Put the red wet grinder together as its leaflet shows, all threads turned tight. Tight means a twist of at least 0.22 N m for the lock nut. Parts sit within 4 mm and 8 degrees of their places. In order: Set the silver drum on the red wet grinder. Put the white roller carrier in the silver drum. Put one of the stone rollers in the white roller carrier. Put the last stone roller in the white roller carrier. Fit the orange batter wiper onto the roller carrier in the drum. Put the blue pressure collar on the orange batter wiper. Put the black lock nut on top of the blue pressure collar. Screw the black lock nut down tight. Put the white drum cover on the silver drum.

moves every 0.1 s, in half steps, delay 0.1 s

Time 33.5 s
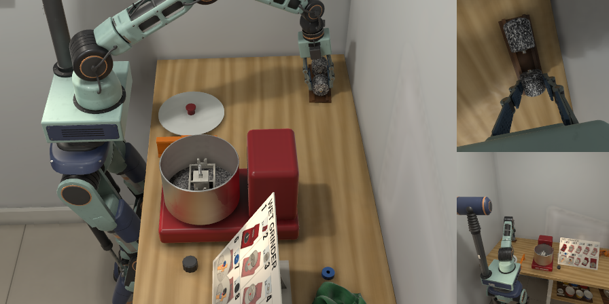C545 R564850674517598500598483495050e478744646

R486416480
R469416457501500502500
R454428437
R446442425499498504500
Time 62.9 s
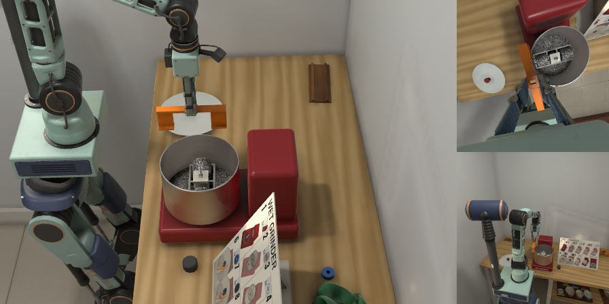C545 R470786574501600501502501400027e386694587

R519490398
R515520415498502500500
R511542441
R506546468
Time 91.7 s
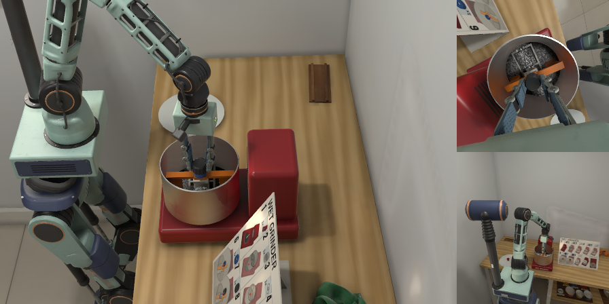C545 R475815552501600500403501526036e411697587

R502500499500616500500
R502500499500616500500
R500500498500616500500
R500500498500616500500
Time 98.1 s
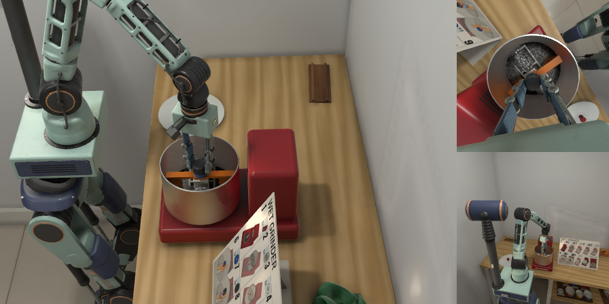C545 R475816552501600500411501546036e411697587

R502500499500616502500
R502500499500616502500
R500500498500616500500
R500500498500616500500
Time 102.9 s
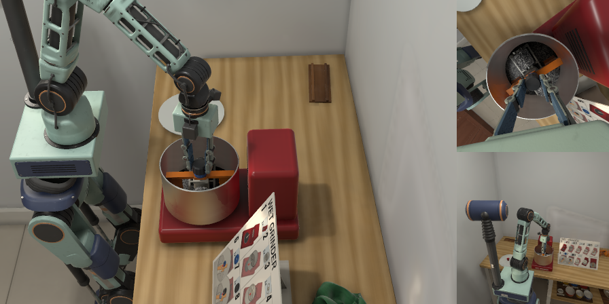C545 R475816552500600500592500461036e409697582

R502500500500616500500
R502500500500616500500
R502500500500618500500
R502500500500616500500e507500512
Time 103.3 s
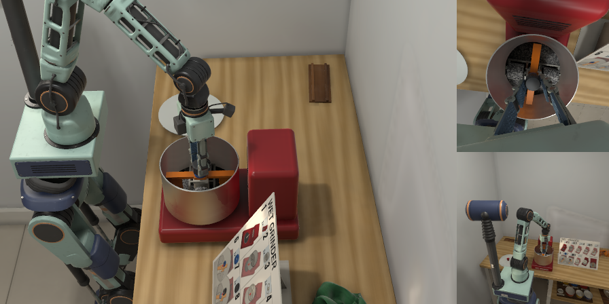C545 R475816552500600500530500405036e409697583

R502500500498614500500
R502500500498616500500
R502500499500616500500
R502500499500618500500
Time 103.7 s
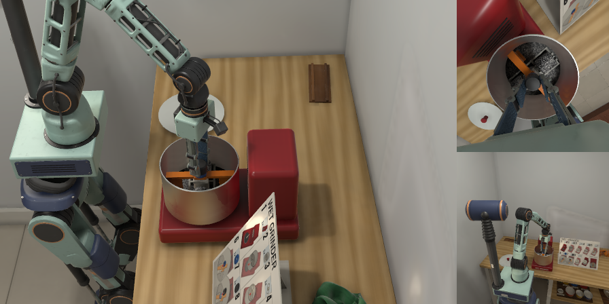C545 R475816552501600501448501415036e410697585

R502500499500616500500
R502500499500616500500
R502500499500618500500
R502500499500616500500
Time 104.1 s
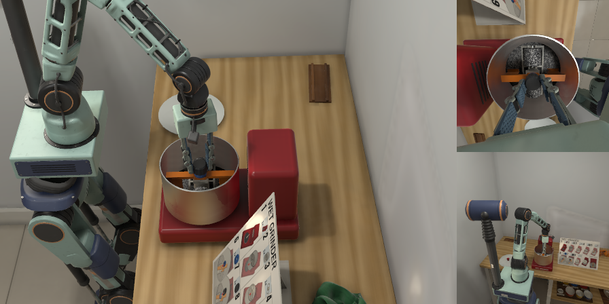C545 R475816552501600500401501484036e410697586

R502500499500616500500
R502500499500614500500
R502500499500616500500
R502500499500618500500
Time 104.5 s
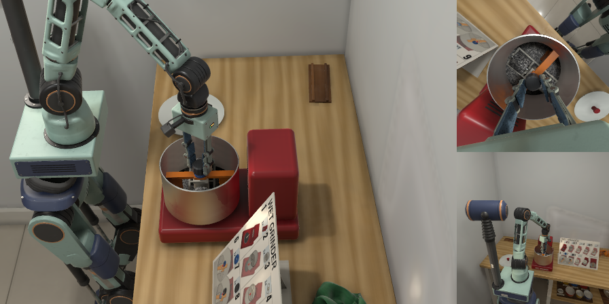C545 R475816552501600500422501563036e411697588

R502500499500618500500
R502500499500618500500
R502500499500618500500
R502500499500608500500
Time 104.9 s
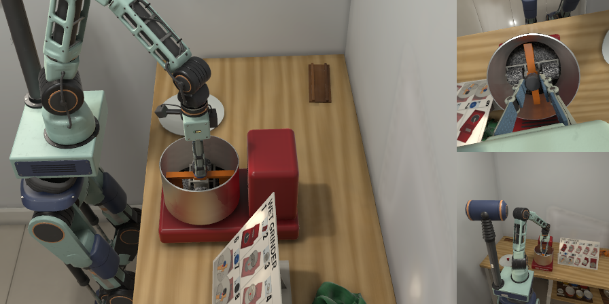C545 R475816552501600500498500600036e412698590

R502500499500568500500
R502500499500528500500
hold
hold
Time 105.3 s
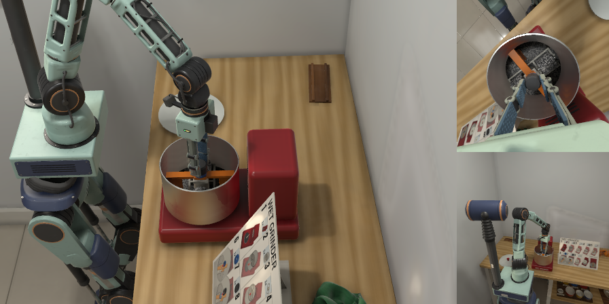C545 R475816552500600500538500592036e413698592

R502500499500500500512
hold
hold
hold
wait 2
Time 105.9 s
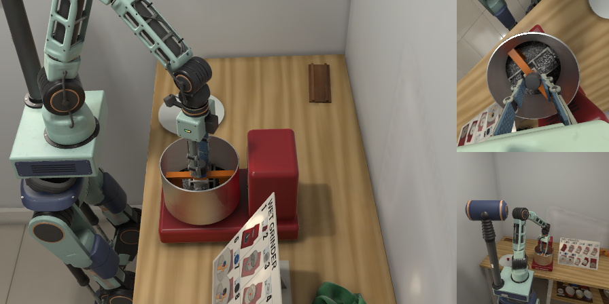C545 R475816551500600500538500592047e414698592

R500500502500492500500
R500500500500452500500
R498500500502410500500
R498500500502390500500
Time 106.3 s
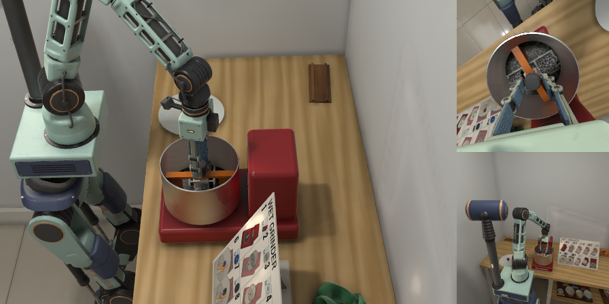C545 R475816552500600500515500599048e413698592

R500500500500386500500
R500500500500386500500
R500500500500384500500
R500500500500386500500
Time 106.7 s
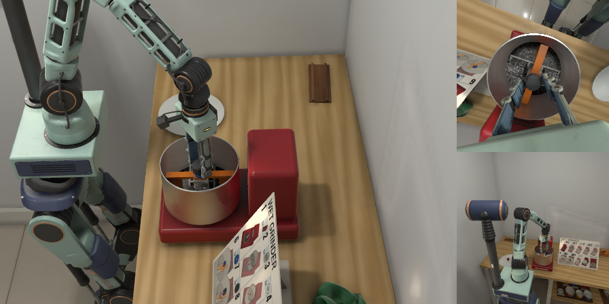C545 R475816552500600500436500577048e412697589

R500500500500384500500
R500500500500384500500
R500500500500388500500
R500498500500386500500
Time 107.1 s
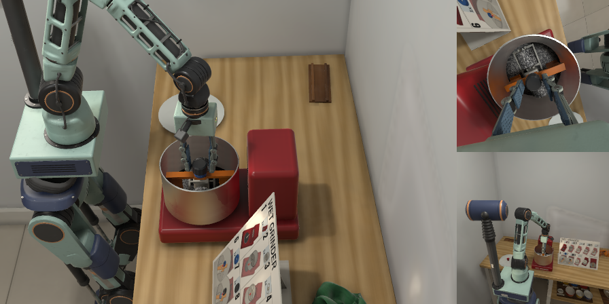C545 R475816552501600500400501501048e411697587

R500498500502386500500
R500500500502386500500
R500502500500386500500
R500500500500386500500
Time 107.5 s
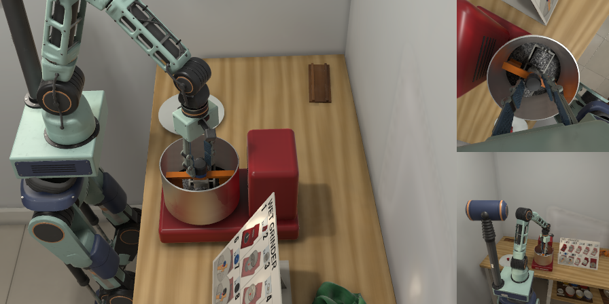C545 R475816552501600500433501425048e410697585

R500500500500386500500
R500500500500386500500
R500500500500384500500
R500500500500386500500
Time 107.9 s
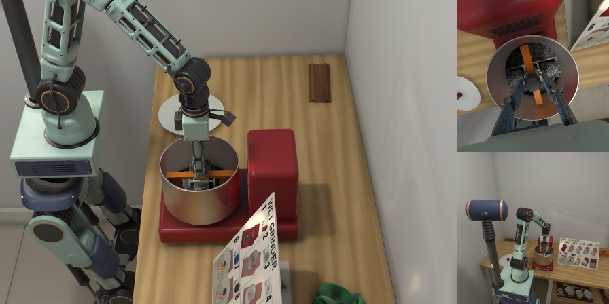C545 R475816552500600500513500401048e409697583

R500500500500386500500
R500500500500384500500
R500500500500386500500
R500500500500384500500
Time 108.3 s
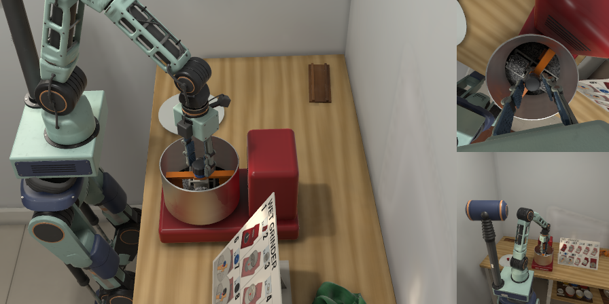C545 R475816552500600500583500444048e409697582

R500500500500392500460
R500500500500432500460
R500500500500474500460
R502500500500496498463
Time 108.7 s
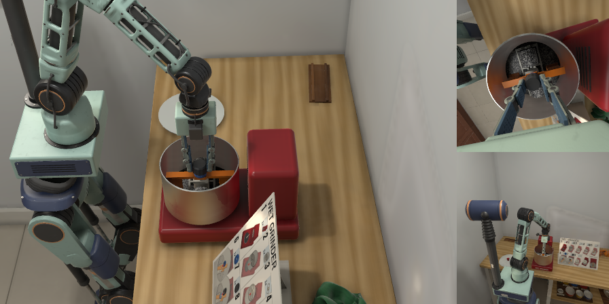C545 R475816552500600500600500504037e409697581

hold
hold
R502500499500508500500
R502500499500548500500
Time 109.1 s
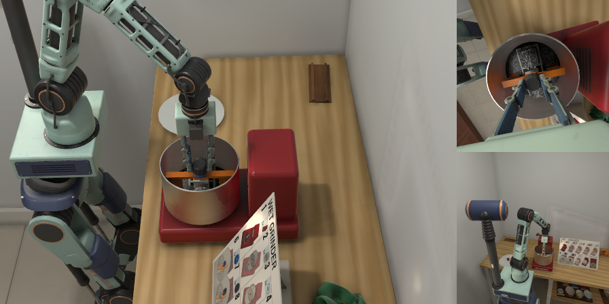C545 R475816552500600500600500503036e409697581

R502500499498592500500
R502500500498612500500
R502500500500616500500
R502500499500616500500
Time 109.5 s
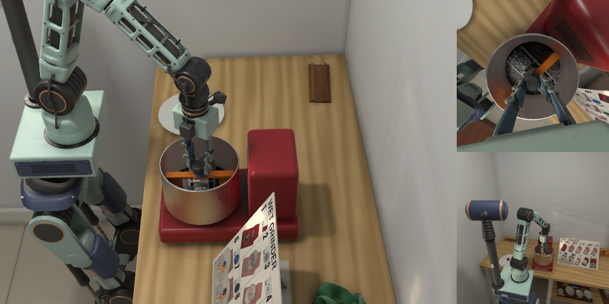C545 R475816552500600500581500442036e409697582

R502500499500616500500
R502500500498618500500
R502500500498618500500e505500514
R502500500498616500500
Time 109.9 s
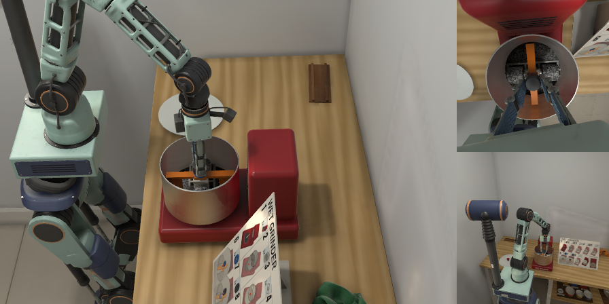C545 R475816552500600500509500400036e409697583

R502500500498616500500
R502500500498614500500
R502500500498616500500
R502500500498614500500
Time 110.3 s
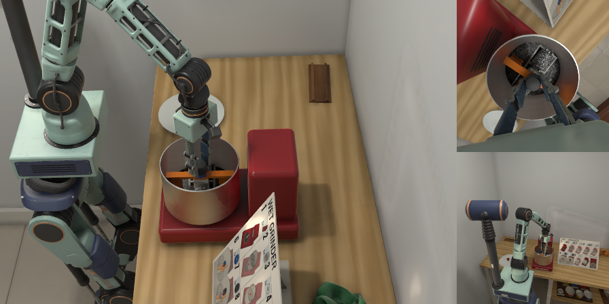C545 R475816552500600501430501428036e410697585

R502500500498614500500
R502500500498614500500
R502500500500616500500
R502500500500614500500
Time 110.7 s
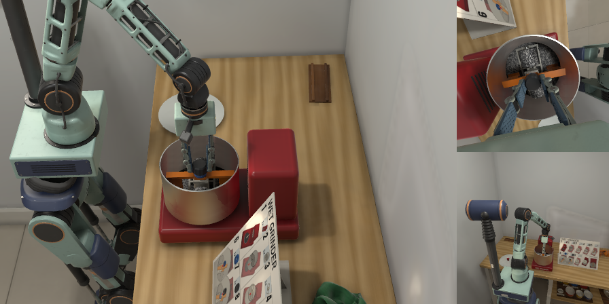C545 R475816552501600500400501506036e411697587

R502500500500614500500
R502500499500614500500
R502500499500616500500
R502500499500614500500
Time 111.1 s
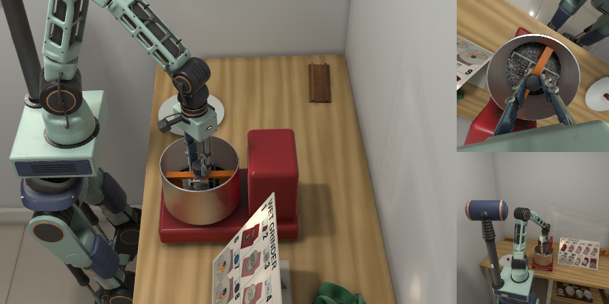C545 R475816552501600500439500579036e412697588

R502500499500616500500
R502500499500616500500
R502500499500608500500
R500500498500572500500
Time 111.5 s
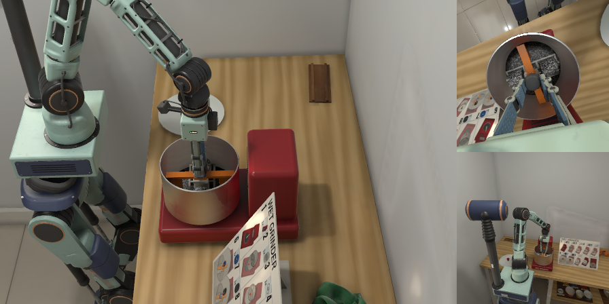C545 R475816552501600500517500599036e413698591

R500500500500530500500
hold
hold
hold
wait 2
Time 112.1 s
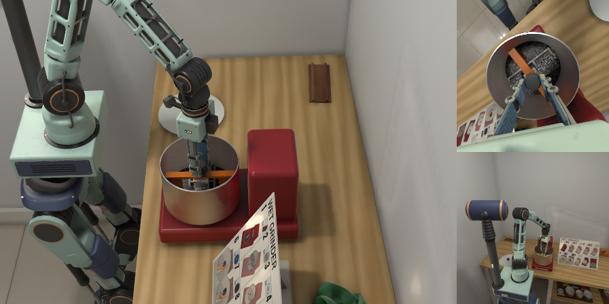C545 R475816552501600500536500593035e414698592

hold
R498500501
hold
hold
R498500501500506500512
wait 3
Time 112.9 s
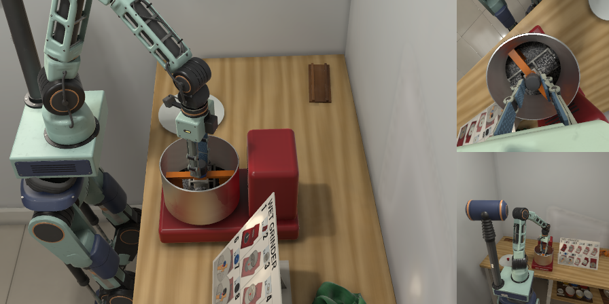C545 R475816552501600500538500593046e413698592

R500488498
R500468500
R500464500e483496504
R500480500e500500518
